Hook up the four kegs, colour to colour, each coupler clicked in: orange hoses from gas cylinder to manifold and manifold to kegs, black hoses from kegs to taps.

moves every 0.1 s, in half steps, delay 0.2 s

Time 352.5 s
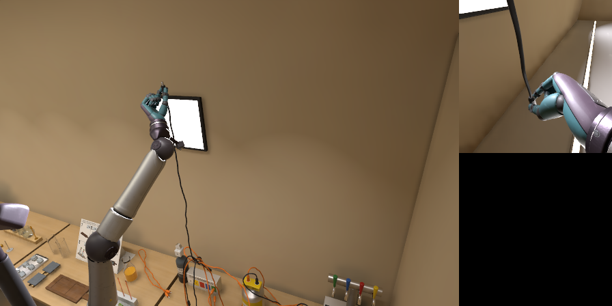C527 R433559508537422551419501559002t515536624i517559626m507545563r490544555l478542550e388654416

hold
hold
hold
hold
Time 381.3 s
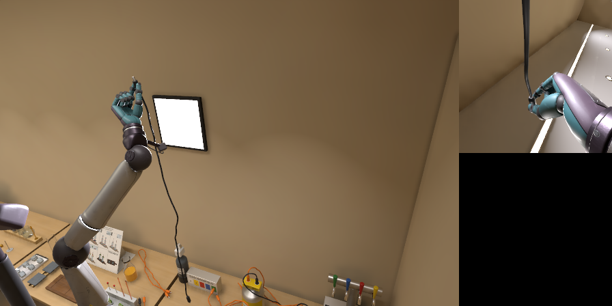C527 R421547475531413538422500563002t515535625i516559626m507545563r490544555l478542550e367652410

hold
hold
hold
hold
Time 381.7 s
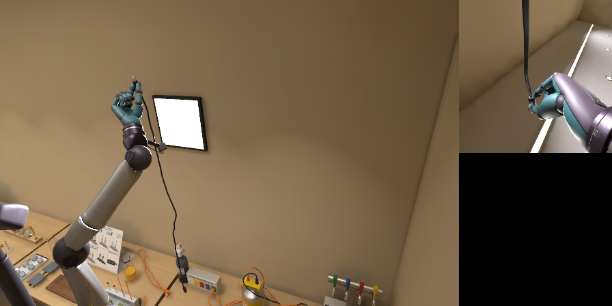C527 R421547475531413538422500563002t515535625i516559626m507545563r490544555l478542550e367652410

hold
hold
hold
hold
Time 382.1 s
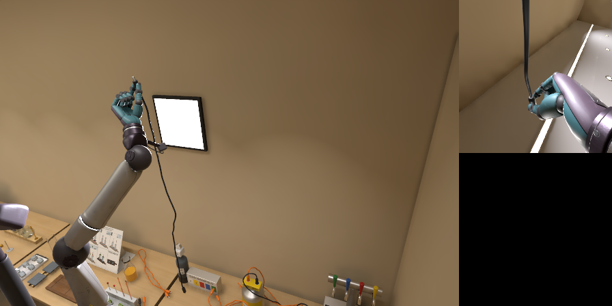C527 R421547475531413538422500563002t515535625i516559626m507545563r490544555l478542550e367652410

hold
hold
hold
hold
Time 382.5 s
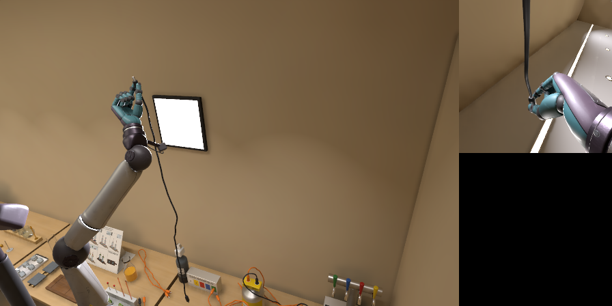C527 R421547475531413538422500563002t515535625i516559626m507545563r490544555l478542550e367652410

hold
hold
hold
hold
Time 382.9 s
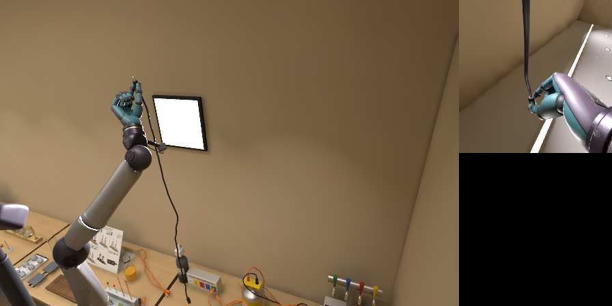C527 R421547475531413538422500563002t515535625i516559626m507545563r490544555l478542550e367652410

hold
hold
hold
hold
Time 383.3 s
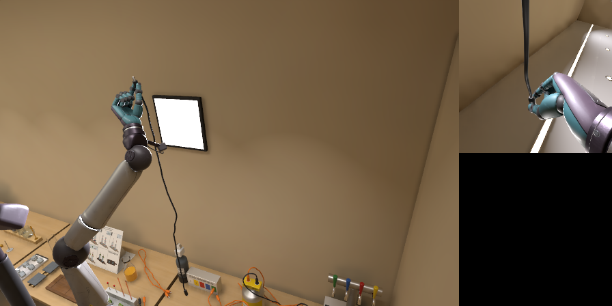C527 R421547475531413538422500563002t515535625i516559626m507545563r490544555l478542550e367652410

hold
hold
hold
hold
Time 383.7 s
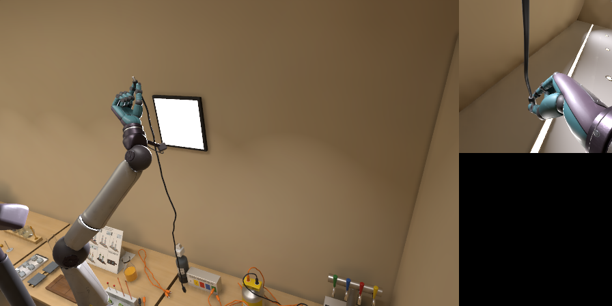C527 R421547475531413538422500563002t515535625i516559626m507545563r490544555l478542550e367652410

hold
hold
hold
hold
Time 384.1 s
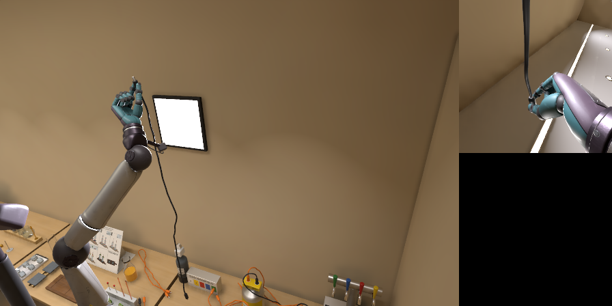C527 R421547475531413538422500563002t515535625i516559626m507545563r490544555l478542550e367652410

hold
hold
hold
hold
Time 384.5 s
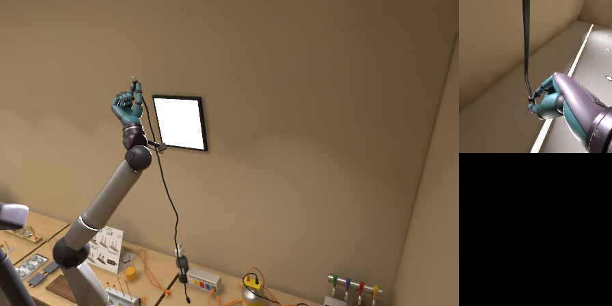C527 R421547475531413538422500563002t515535625i516559626m507545563r490544555l478542550e367652410

hold
hold
hold
hold
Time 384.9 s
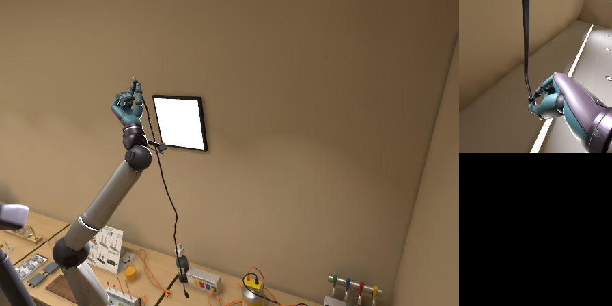C527 R421547475531413538422500563002t515535625i516559626m507545563r490544555l478542550e367652410

hold
hold
hold
B500499500
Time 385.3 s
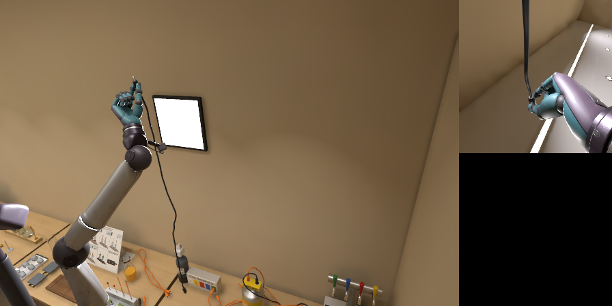C527 R421547475531413538422500563002t515535625i516559626m507545563r490544555l478542550e367652410

B498494500
B494485500
B489473500
B485463500
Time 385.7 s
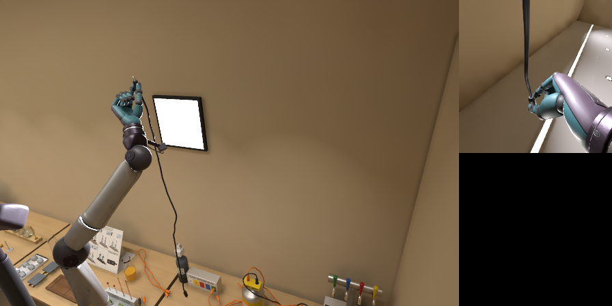C527 R421547475530413538422500563002t515535625i516559626m507545563r490544555l478542550e368652409

B481454499
B478447499
B476442500
B475439500
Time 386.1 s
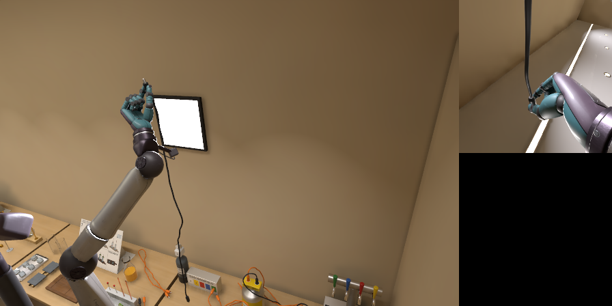C527 R434547461531413538423500563002t515535625i516559626m507545563r490544555l478542550e379652398

B475437499
B475437499
B476439500
B477443500
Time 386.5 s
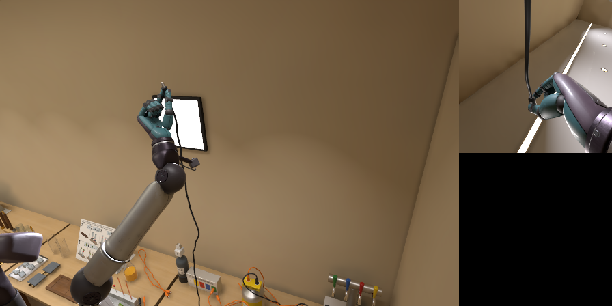C527 R456547438531413538423500563002t515535625i516559626m507545563r490544555l478542550e403652373

B479449500
B482456500
B486465500
B490475499
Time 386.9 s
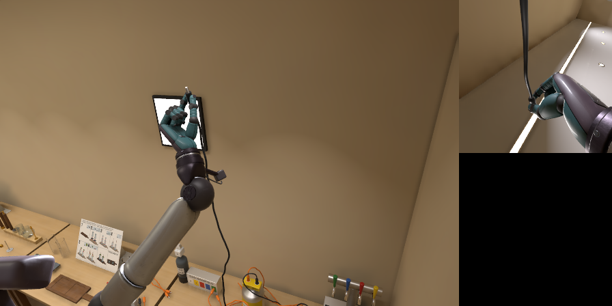C527 R472547422531413538423500563002t515535625i516559626m507545563r490544555l478542550e416652359

B494485499
hold
hold
hold
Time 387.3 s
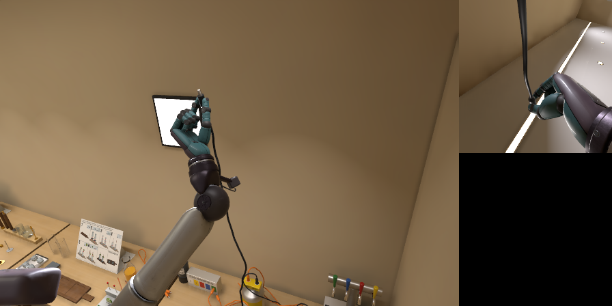C527 R479547414531413538423500563002t515535625i516559626m507545563r490544555l478542550e424652350

hold
hold
hold
R500500496
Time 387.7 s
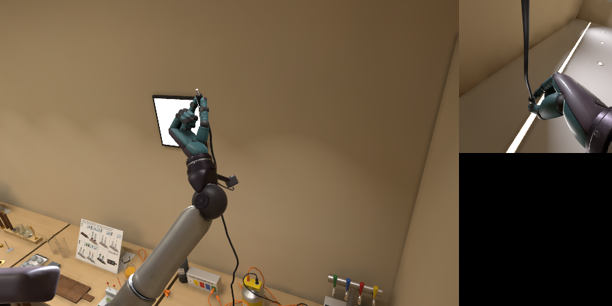C527 R477547416531413538423500563002t515535625i516559626m507545563r490544555l478542550e424652350

R498508498e500508500
R498518498e500520500
R500534498e502536500
R500548498e498546500
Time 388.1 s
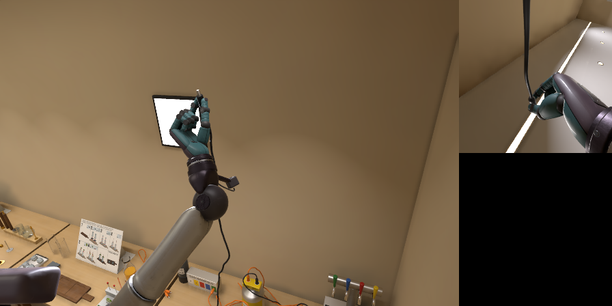C527 R478549415531413538423500563002t515535625i516559626m507545563r490544555l478542550e424653350

R500562498e490554501
R500568498e488556501
R500564498e492556501
R502558498e498556500
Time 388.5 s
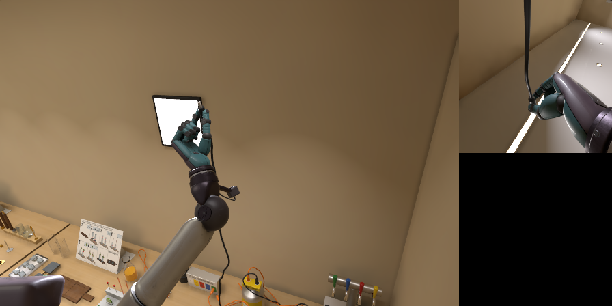C527 R478558415531413538423500563002t515535625i516559626m507545563r490544555l478542550e423661350

R500552496e502554500
R500552496t503532485e502554500
R500554496e502556500
R500554498e502556500
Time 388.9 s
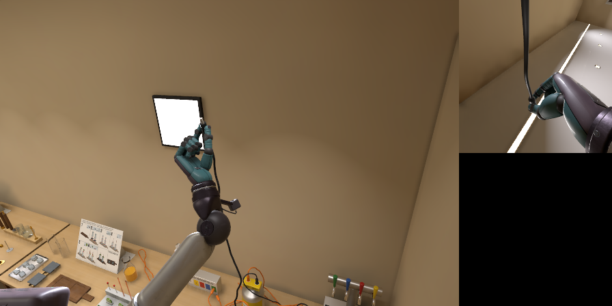C527 R478566415531413538423500563002t515535625i516559626m507545563r490544555l478542550e422667350

R500554498e502556500
R500556498e500556500
R502556498t508531485e500556500
R500554498e500556500
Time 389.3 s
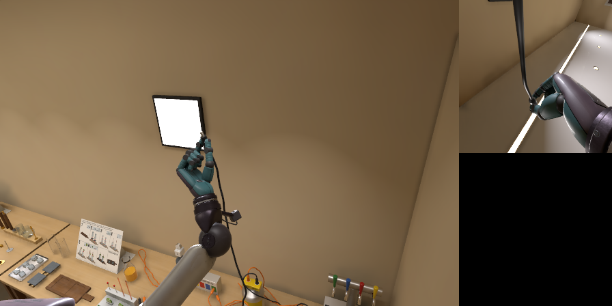C527 R478575415531413538423500563001t511536624i517559626m507545563r490544555l478542550e422676350

R500552498t510531486e502554500
R500552496e502554500
R500548496e508554499
R500536498e516550497
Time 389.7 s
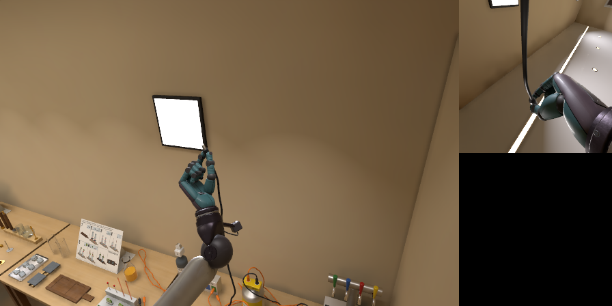C527 R478585415531413538423500564001t511536624i517559626m507545563r490544555l478542550e422688350

R500522498e514534499
R502510498t510532485i505469485
hold
hold
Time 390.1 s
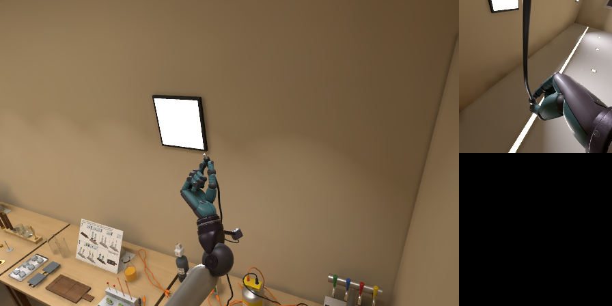C527 R478589415531413538423500563001t511536624i517559626m507545563r490544555l478542550e424694350

R500500498
hold
hold
hold
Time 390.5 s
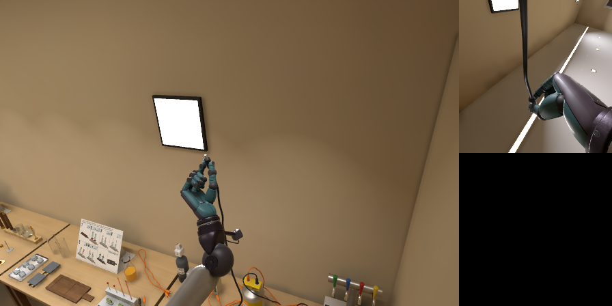C527 R478590415531413538423500563002t514535624i516559626m507545563r490544555l478542550e424694350

hold
hold
hold
hold
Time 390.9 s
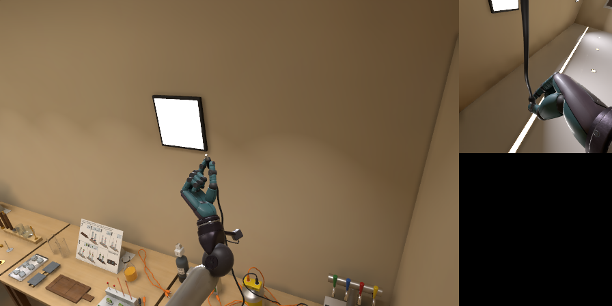C527 R478590415531413538423500563002t515535625i516559626m507545563r490544555l478542550e424694350

hold
hold
hold
hold
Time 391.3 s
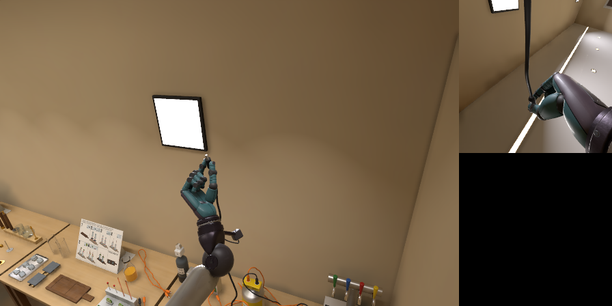C527 R478590415531413538423500563002t516535625i516559626m507545563r490544555l478542550e424694350

hold
hold
hold
hold
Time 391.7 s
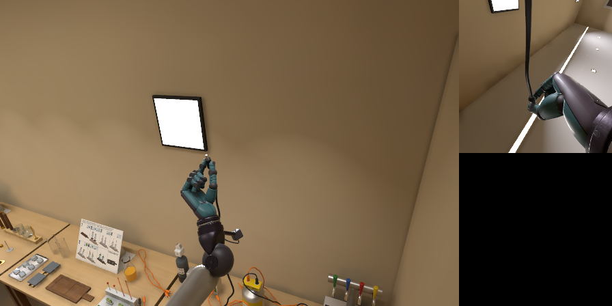C527 R478590415531413538423500563002t516535625i516559626m507545563r490544555l478542550e424694350

hold
hold
Rt504532485
hold
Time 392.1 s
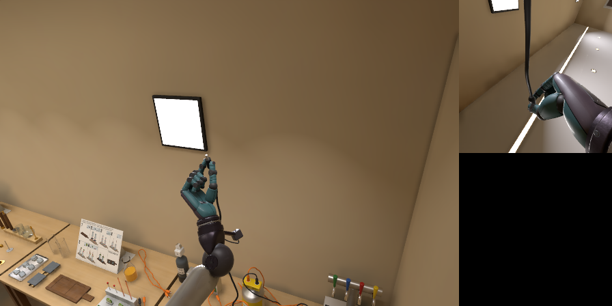C527 R478590415531413538423500563002t516535625i516559626m507545563r490544555l478542550e424694350

hold
hold
hold
hold
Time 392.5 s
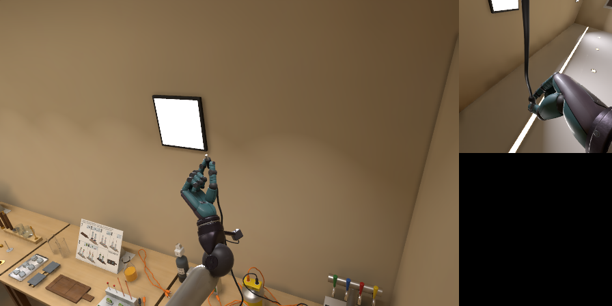C527 R478590415531413538423500563002t515535625i516559626m507545563r490544555l478542550e424694350

hold
hold
hold
hold
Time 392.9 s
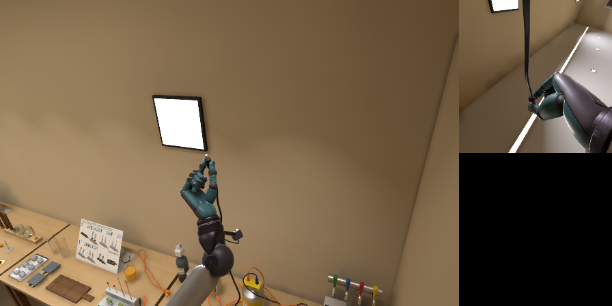C527 R478590415531413538423500563002t515535625i516559626m507545563r490544555l478542550e424694350

hold
hold
R498502506500498500500
R493506518498496500500
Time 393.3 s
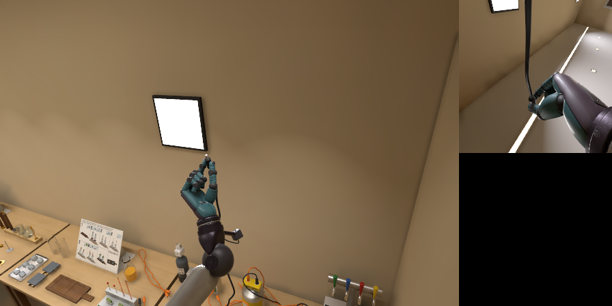C527 R478590415531413538423500563002t515535625i516559626m507545563r490544555l478542550e424694350

R486510533498494502500
R481516547498492502500
R476522559496490504500
R474528566496486504500
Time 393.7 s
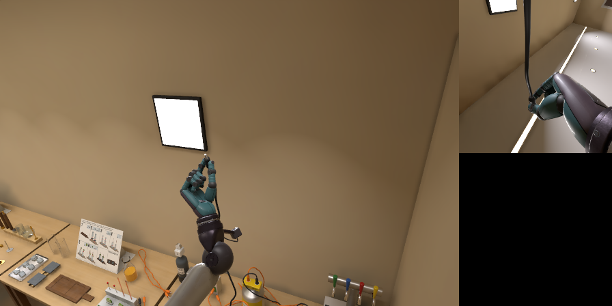C527 R477591419530413539421500562002t515535625i516559626m507545563r490544555l478542550e425694350

R473534570494486504500
R475538571494486504500t503532485
R478546569494488504500
R478552567494488504500
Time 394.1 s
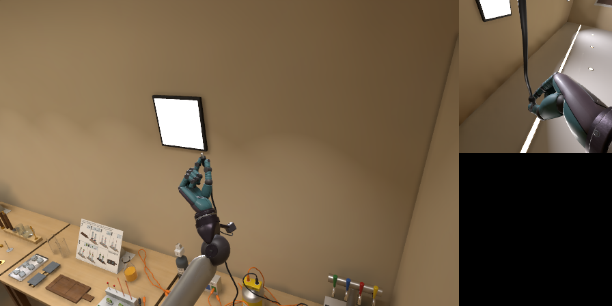C527 R472596430529415543417500556002t515535625i516559626m507545563r490544555l478542550e425694350

R478560559494490504500
R481568549494490504500
R488576531494494504500
R495582516494496504500
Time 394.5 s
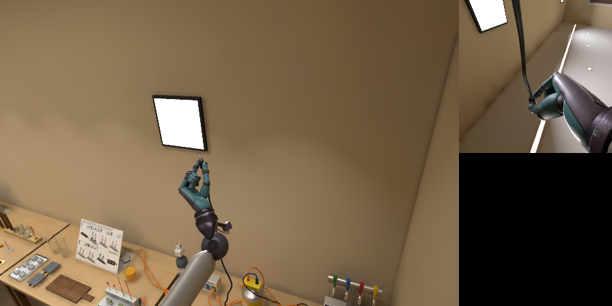C527 R469604441528417548414500551002t514535624i516559626m507545563r490544555l478542550e424694350

R502586504494500504500
R504588496e442506502
R506590494496502502500
R508590495496504502500
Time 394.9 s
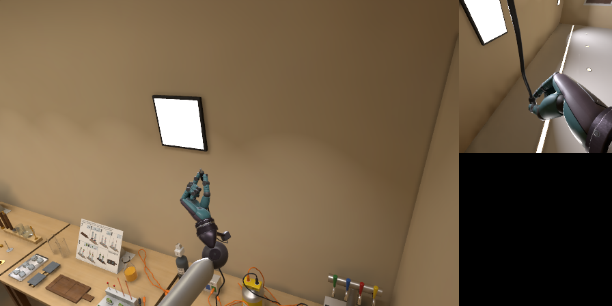C527 R468620445529419551413500549002t514535624i516559626m507545563r490544555l478542550e415695350

R510590495496504502500
R513588491496504502500
R515588489496504502500
R521586487496506502500
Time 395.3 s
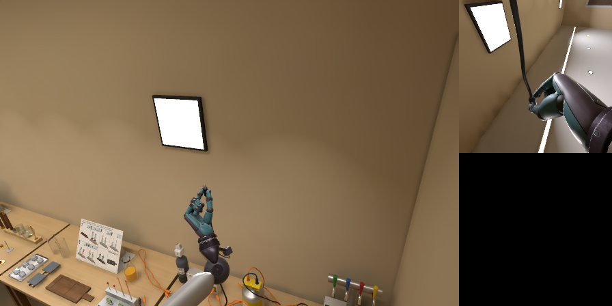C527 R469633444530420552414500551002t514535624i516559626m507545563r490544555l478542550e409695350

R529584486498506502500
R537580484498506502500e494500506
R545576481498506502500
R552572477498508502500
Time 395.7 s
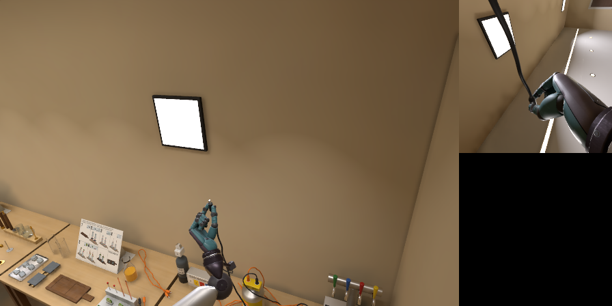C527 R472647443533422553415500553002t514535624i516559626m507545563r490544555l478542550e406696350

R556568476498508502500t504529487i505471487
R560562474498508502500t504526489i505474489
R564558472498506502500t503519493i503481493m500500499
R568554472498506502500t503516494i502484494
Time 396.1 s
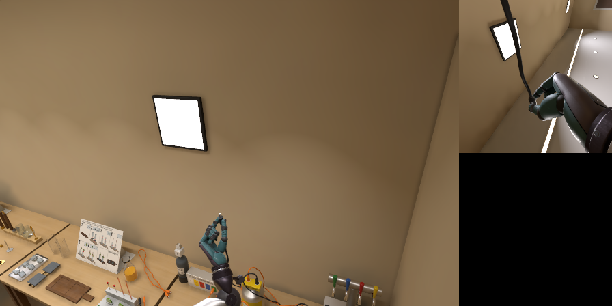C527 R480659440535422552417500556002t514536624i516560626m507545563r490544555l478542550e407696351

R572552471498508502500
R572548471500508500500
R566542472500508500500
R558536476500506500500
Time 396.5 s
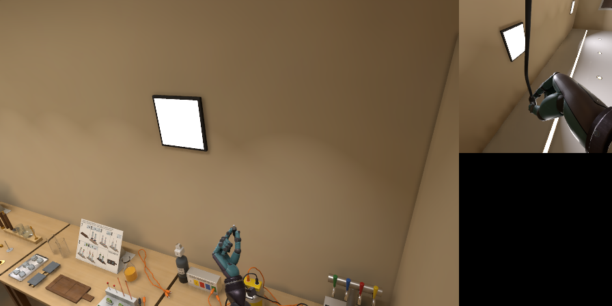C527 R491668435538423552420500560003t514535624i515560626m507545562r490544555l478542550e414695351

R547526479
R535518484500504500500
R521510489
hold
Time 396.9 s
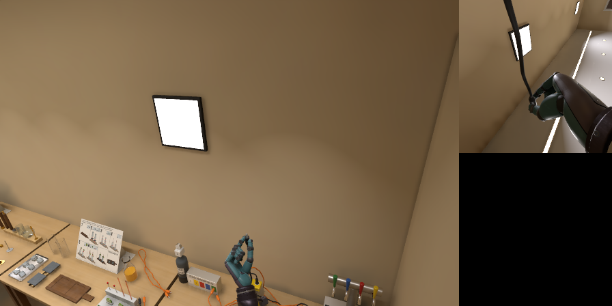C527 R500674431540423550422500562003t514535624i515560626m507545562r490544555l478542550e421694350

hold
hold
hold
hold
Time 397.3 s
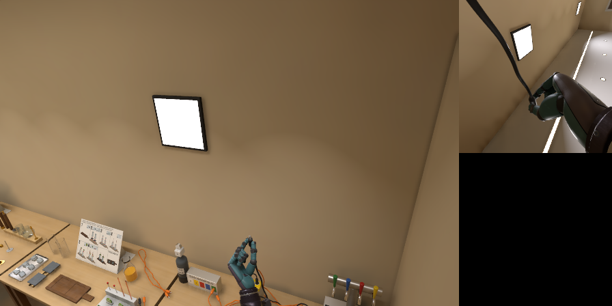C527 R502675431540423550422500563003t514535624i515560626m507545562r490544555l478542550e423694350

hold
R500498500
hold
hold
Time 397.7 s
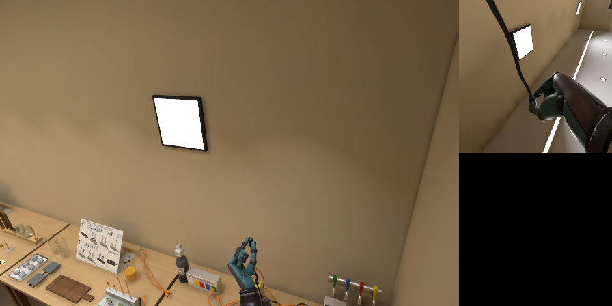C527 R502675431540423550422500563003t514535624i515560626m507545562r490544555l478542550e423694350

hold
hold
hold
hold
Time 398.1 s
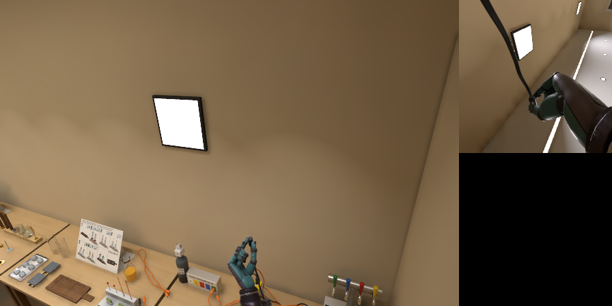C527 R502675431540423550422500563003t514535624i515560626m507545562r490544555l478542550e423694350

hold
hold
hold
hold
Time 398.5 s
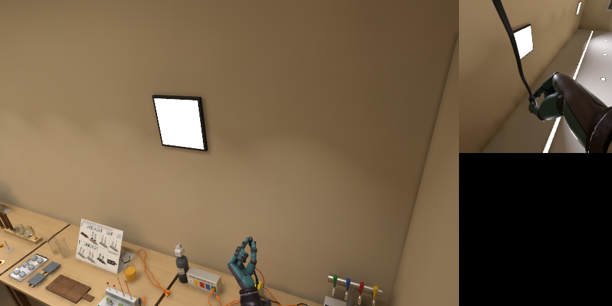C527 R502675431540423550422500563003t514535624i515560626m507545562r490544555l478542550e423694350

hold
hold
hold
hold
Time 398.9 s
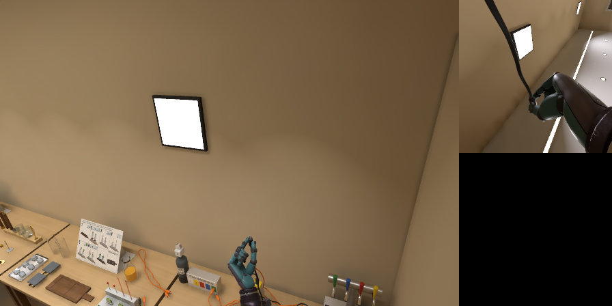C527 R502675431540423550422500563003t514535624i515560626m507545562r490544555l478542550e423694350

hold
hold
hold
hold
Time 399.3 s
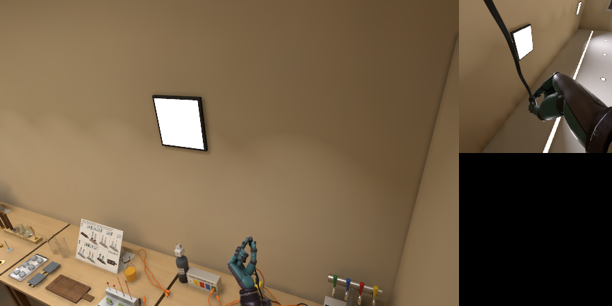C527 R502675431540423550422500563003t514535624i515560626m507545562r490544555l478542550e423694350

hold
hold
hold
hold
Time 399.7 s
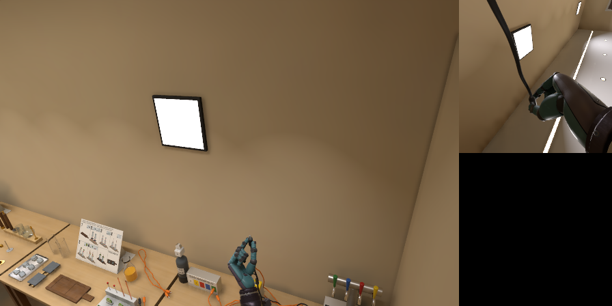C527 R502675431540423550422500563003t514535624i515560626m507545562r490544555l478542550e423694350

hold
hold
hold
hold
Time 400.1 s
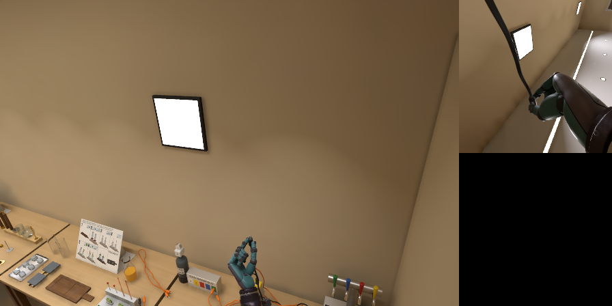C527 R502675431540423550422500563003t514535624i515560626m507545562r490544555l478542550e423694350

B500496500
Rt502516495i503483494m500500501 B500488500
B500476500
B501465500
B501455501
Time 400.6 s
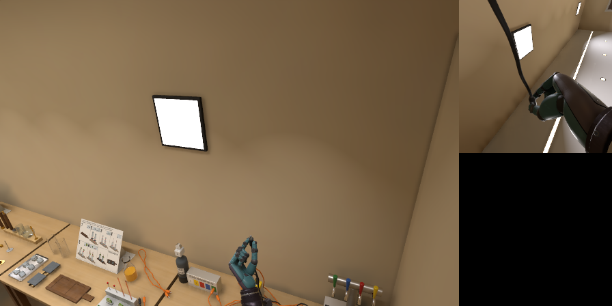C527 R504675430540423550422501563003t514535624i516560626m507545562r490544555l478542550e425694349

B501448501
B500441501
B501436500
B501432500
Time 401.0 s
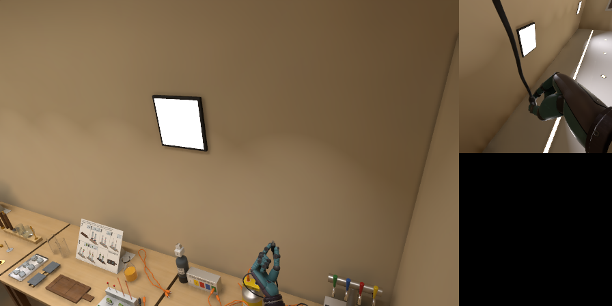C527 R523675422540423550422500563003t514535624i516560626m507545563r490544555l478542550e441694342

B501431500
B501431501
B501433501
B501436501
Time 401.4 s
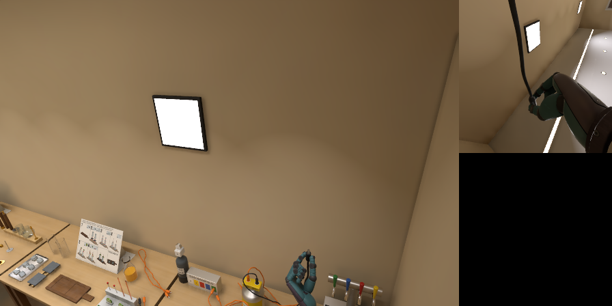C527 R549675411540423550422500563003t514535624i516560626m507545563r490544555l478542550e467694331

B500442500
B500449500
B500457500
B501467501
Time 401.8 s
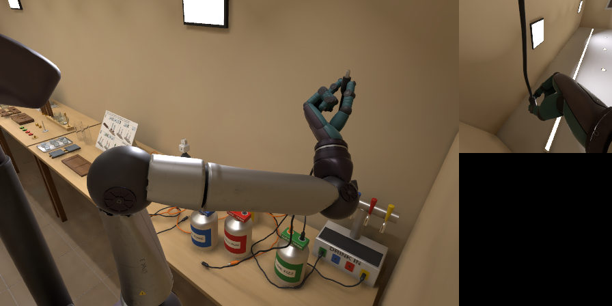C529 R557533388552423538441500581003t514535624i516560626m507545563r490544555l478542550e457552333

B501478501
B500489500
hold
hold
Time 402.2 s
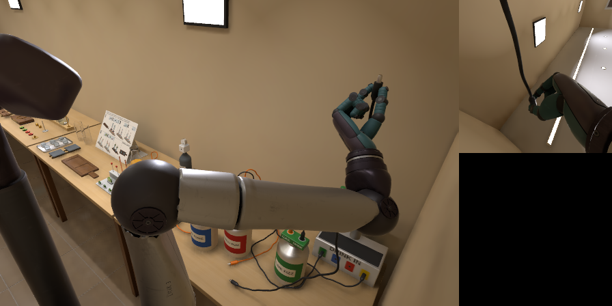C529 R567533380552423538441500581003t514535624i516560626m507545563r490544555l478542550e469552324

hold
R502500498
hold
hold
